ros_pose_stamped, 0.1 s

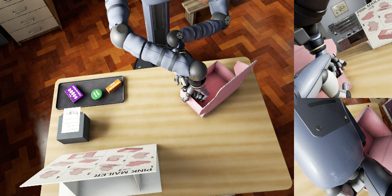R 618 -65 32, 24 -50 -83, -22 81 -55, 16, tips 17 25 106, 17 68 107, 6 44 67, -10 42 60, -22 40 54. L 563 -87 67, 47 -17 -87, -88 -8 -46, 29, tips 16 -16 107, 16 -77 107, 7 -43 75, -10 -40 66, -22 -39 59. Camera 1003 -280 943, -45 4 -89, 28 95 -10
right_pose: {position: {x: 0.6177, y: -0.0645, z: 0.0321}, orientation: {x: -0.141, y: 0.947, z: -0.275, w: 0.086}}
right_gripper: {position: 0.0162}
right_thumb: {thumb_x: 0.0169, thumb_y: 0.0247, thumb_z: 0.1059}
right_index: {index_x: 0.0174, index_y: 0.0679, index_z: 0.1065}
right_middle: {middle_x: 0.0061, middle_y: 0.0440, middle_z: 0.0668}
right_ring: {ring_x: -0.0099, ring_y: 0.0416, ring_z: 0.0596}
right_little: {little_x: -0.0217, little_y: 0.0401, little_z: 0.0542}
left_pose: {position: {x: 0.5632, y: -0.0875, z: 0.0667}, orientation: {x: -0.698, y: 0.668, z: -0.236, w: 0.107}}
left_gripper: {position: 0.0291}
left_thumb: {thumb_x: 0.0161, thumb_y: -0.0161, thumb_z: 0.1068}
left_index: {index_x: 0.0161, index_y: -0.0770, index_z: 0.1073}
left_middle: {middle_x: 0.0066, middle_y: -0.0433, middle_z: 0.0748}
left_ring: {ring_x: -0.0099, ring_y: -0.0403, ring_z: 0.0661}
left_little: {little_x: -0.0215, little_y: -0.0389, little_z: 0.0593}

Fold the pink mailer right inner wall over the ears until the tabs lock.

right_pose: {position: {x: 0.6181, y: -0.0654, z: 0.0302}, orientation: {x: -0.141, y: 0.947, z: -0.277, w: 0.086}}
right_gripper: {position: 0.0160}
right_thumb: {thumb_x: 0.0169, thumb_y: 0.0257, thumb_z: 0.1059}
right_index: {index_x: 0.0174, index_y: 0.0669, index_z: 0.1065}
right_middle: {middle_x: 0.0061, middle_y: 0.0440, middle_z: 0.0658}
right_ring: {ring_x: -0.0099, ring_y: 0.0416, ring_z: 0.0586}
right_little: {little_x: -0.0217, little_y: 0.0411, little_z: 0.0532}
left_pose: {position: {x: 0.5620, y: -0.0861, z: 0.0645}, orientation: {x: -0.698, y: 0.668, z: -0.235, w: 0.107}}
left_gripper: {position: 0.0286}
left_thumb: {thumb_x: 0.0160, thumb_y: -0.0159, thumb_z: 0.1066}
left_index: {index_x: 0.0157, index_y: -0.0769, index_z: 0.1073}
left_middle: {middle_x: 0.0066, middle_y: -0.0432, middle_z: 0.0747}
left_ring: {ring_x: -0.0099, ring_y: -0.0403, ring_z: 0.0663}
left_little: {little_x: -0.0213, little_y: -0.0389, little_z: 0.0593}
